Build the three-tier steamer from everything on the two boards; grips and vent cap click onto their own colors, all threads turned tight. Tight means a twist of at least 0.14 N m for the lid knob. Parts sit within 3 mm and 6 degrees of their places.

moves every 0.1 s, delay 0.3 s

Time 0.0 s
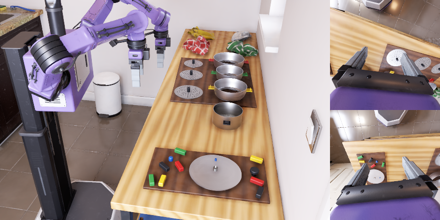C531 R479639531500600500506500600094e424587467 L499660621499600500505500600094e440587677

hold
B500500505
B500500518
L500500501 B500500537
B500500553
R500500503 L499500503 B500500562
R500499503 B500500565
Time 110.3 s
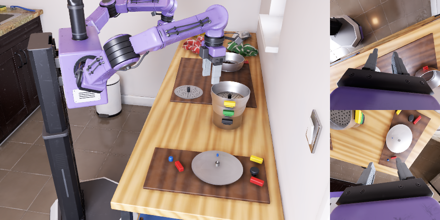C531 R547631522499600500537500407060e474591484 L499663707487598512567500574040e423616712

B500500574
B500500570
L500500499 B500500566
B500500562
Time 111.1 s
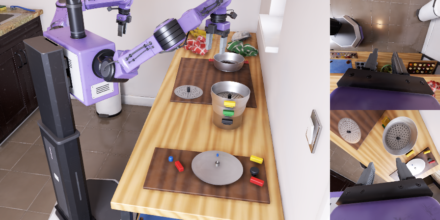C531 R558631593500600500575500434060e512591529 L432663737483598505527500596040e359616707

B500500534
B500500529
R500500499 L501499499 B500500523
R500500499 B500500516
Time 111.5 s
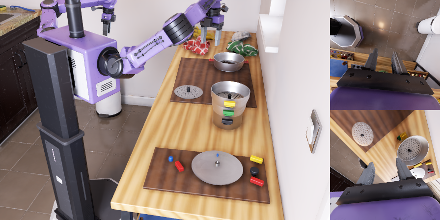C531 R556631612500600500582500443060e516591540 L413663739483598503515500599040e347616702

R500500498 L501499500500501500500 B500500509
hold
hold
hold
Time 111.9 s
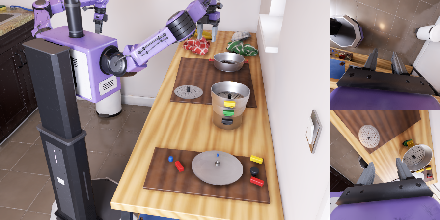C531 R553631624500600500586500450060e519591548 L401663740483598502508500600040e338616697

hold
hold
R508501494
R519503487
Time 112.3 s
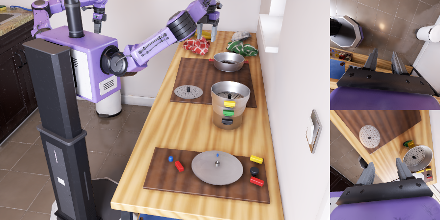C531 R553631624500600500587500450060e519591548 L401663740483598502508500600040e338616697

R535505477
R547504470
R555501465
R559497464
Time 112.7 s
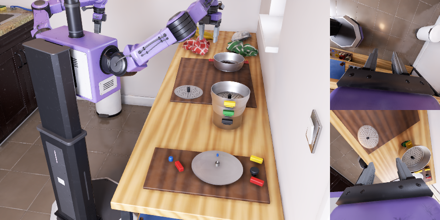C531 R556632621500600500587500450060e520592548 L401663740483598502508500600040e338616697

R559491462
R557488460
R549490453
R540497446
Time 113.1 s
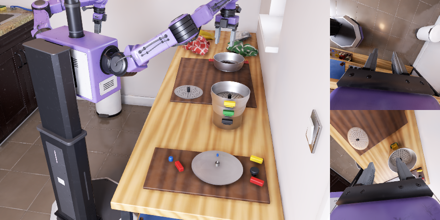C531 R575632609499600500587501450060e521594547 L401663740483598502508500600040e338616697

R527510440
R517521439
R509526449
R504524462
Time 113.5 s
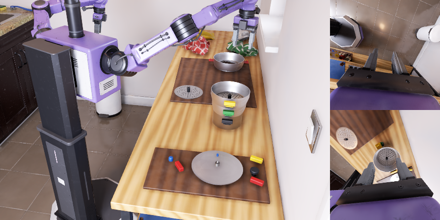C531 R592630590499600500586501450060e522596549 L401663740483598502508500600040e338616697

R501521473499499500500e506530471
R500519476499500500500e510544473
R501521472e511558473
R502529462
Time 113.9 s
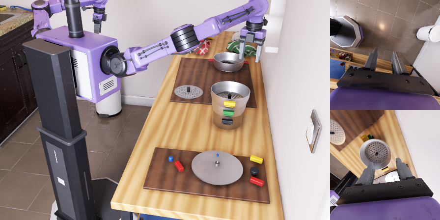C531 R594638576500600500587500450060e522600538 L401663739483598502508500600040e338616697

R502536454500501500500
R501543450
R501546448e492564481
R500548447e487552481
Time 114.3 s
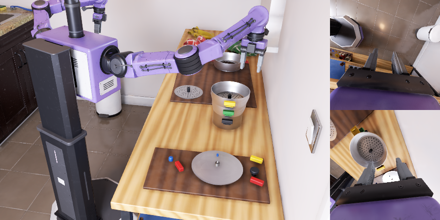C531 R595648563500600500587500450060e526624527 L401663740483598502508500600040e338616697

R500548444e482540479
R500548444e481530479
R500548445e481525481
R501549446e482524485
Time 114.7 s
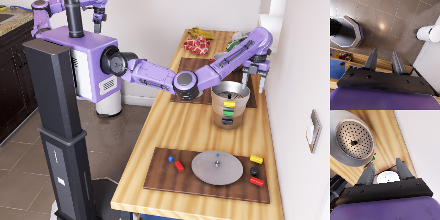C531 R595662548500600501586500450060e524640522 L401663740483598502508500600040e338616697

R501550447
R501550449
R501550450
R501548451
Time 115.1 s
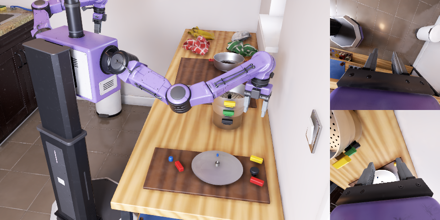C531 R595678529500600500586500450060e518650516 L401663740483598502508500600040e338616697

R501545454
R501537463
R501527474500500499500e498504499
R501515485
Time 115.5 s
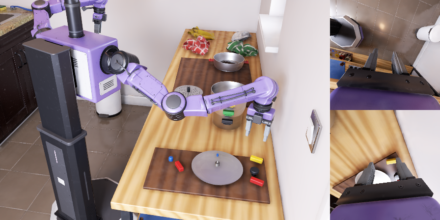C531 R595697510499600500586501450060e513659514 L401663740483598502508500600040e338616697

hold
hold
hold
hold
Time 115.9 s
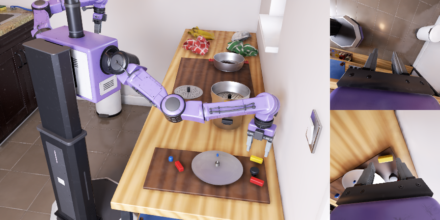C531 R595704503500600500586500450060e513660514 L401663740483598502508500600040e338616697

hold
R500508501
R501517502
R501523502500501501500e500503503
R501523501e500502502
R500519500e499502501
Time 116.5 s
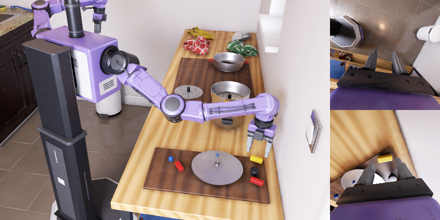C531 R596705503500600500586500450060e513660514 L401663740483598502508500600040e338616697

R500514500e499501500
R500508500e499501500
hold
hold
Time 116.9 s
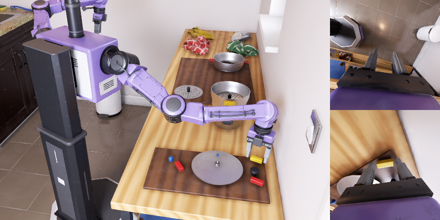C531 R596713504499600500586501449060e513661515 L401663740483598502508500600040e338616697

R500500500500500500460
R500499500500500500460
R500499500500500500460
R500499500500500500490
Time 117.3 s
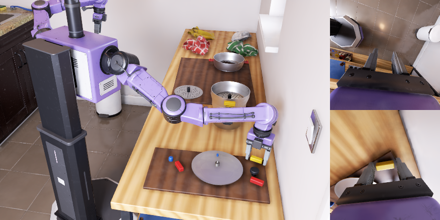C531 R596715504499600500586501449060e513661515 L401663740483598502508500600040e338616697

R500500500500500500490
R500500500500500500490
hold
hold
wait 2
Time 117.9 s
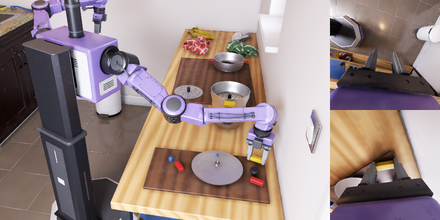C531 R596715504499600500586501449047e513661515 L401663740483598502508500600040e338616697

R500492500
R500482501
R499464503500499500500
R498451508500498500500
R497441517500496500500
R497438526500495500500
R495441537500495500500
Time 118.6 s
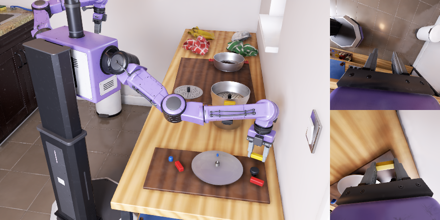C531 R596707504500600500586500449047e513658513 L401663740483598502508500600040e338616697

R494446545500495501500
R493453553500494501500
R492459558500493501500
R492466562500493501500
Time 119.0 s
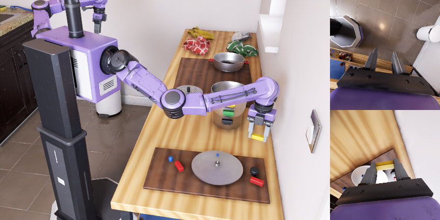C531 R595687513501600500589499454047e513651510 L401663740483598502508500600040e338616697

R491471565500493501500
R491476568500493500500
R491481569500493500500
R491485570501493500500
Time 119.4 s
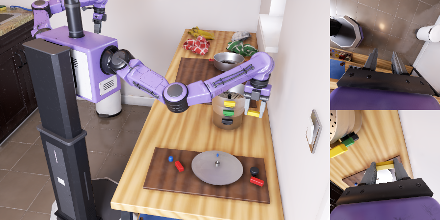C531 R593674530500600499592500460047e516646512 L401663740483598502508500600040e338616697

R490488570501493500500
R490492570501494500500
R490496571501494500500
R491500571501494500500
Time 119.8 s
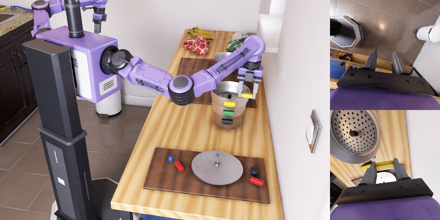C531 R590667554500600499595500468047e521641517 L401663740483598502508500600040e338616697

R491503571501495500500
R491507568501496500500
R492509563501497500500
R494510550501497500500
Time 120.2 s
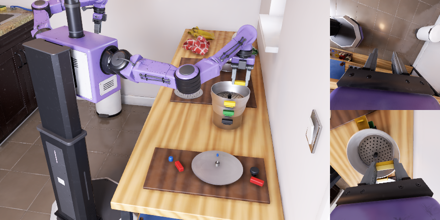C531 R587665581500600499597500476047e528631528 L401663740483598502508500600040e338616697

R496509535
R498506520
R500503510
hold
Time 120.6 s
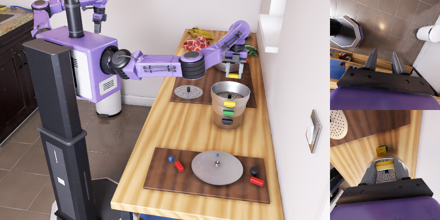C531 R584668599499600498598500480047e531625537 L401663740483598502508500600040e338616697

R500500501
hold
hold
hold
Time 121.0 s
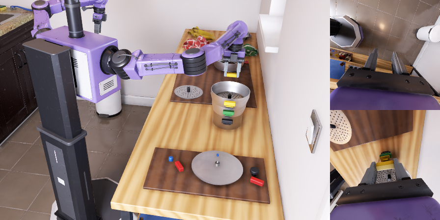C531 R584669605499600499598500481047e532624540 L401663740483598502508500600040e338616697

R500506498
R500513497
R500519497
R500519498
R500516499
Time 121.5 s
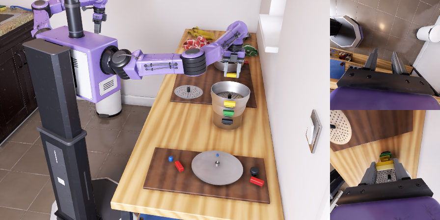C531 R584671604500600499598500481047e531625540 L401663740483598502508500600040e338616697

R500511500
hold
R500503500
hold
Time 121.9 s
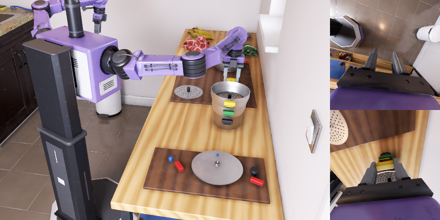C531 R584677604500600499598500481047e531626539 L401663740483598502508500600040e338616697

hold
hold
R500505499
R499510498
R499513497
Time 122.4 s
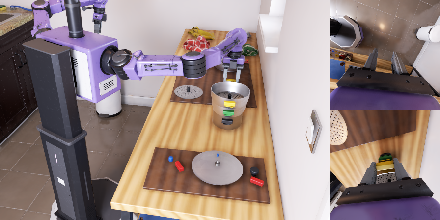C531 R584677604500600499598500481047e532626539 L401663740483598502508500600040e338616697

R499516496
R500516496
R500515496
R501510498
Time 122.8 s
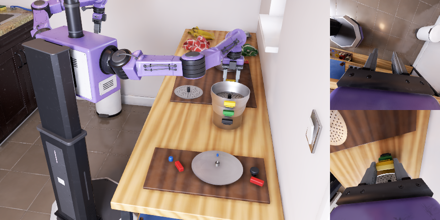C531 R583678604500600500598500481047e531627538 L401663740483599502508500600040e338616697

R501504499
R501499500
R501495500
R501494500
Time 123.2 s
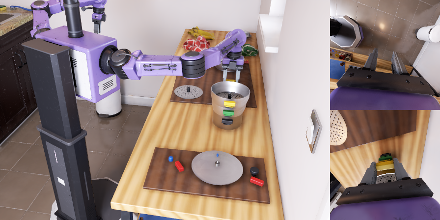C531 R583678604500600500598500481047e531627538 L401663740483599502508500600040e338617697

R500494500499500500500
hold
hold
L499500500
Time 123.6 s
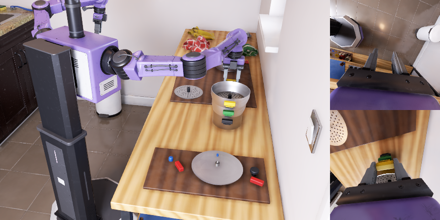C531 R584678604499600500598501480047e531627538 L402663740482598502508500600040e338617697

R499499500
R499500500
R499502500
R499503500
R499503499
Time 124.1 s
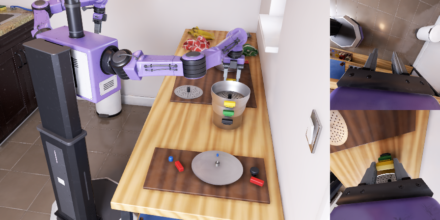C531 R584677604500600500598500480047e531626539 L401663740483598502508500600040e338616697

R499502499500500500513 L500500500
R500501499
hold
hold
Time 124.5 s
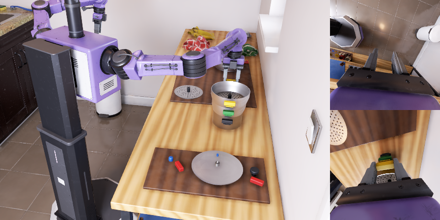C531 R584678604499600499598500481047e532626539 L401663740483598502508500600040e338616697

R500496500
R500490500
R500483500500496499500
R501477499500489498500
